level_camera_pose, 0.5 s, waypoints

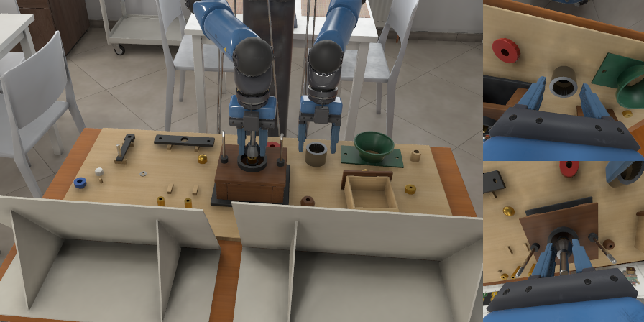R 22 662 869, 1 100 1, 99 -1 -10, 35. L 183 730 965, -2 98 -20, 100 0 -9, 67. Base. Camera 787, 0 63 78, 100 0 0
R505665467501600501599499490035 L546683491498598480600500491067 B500500500

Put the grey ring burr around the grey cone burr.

R506665467501600501599499490044 L546682491498598480600500491041
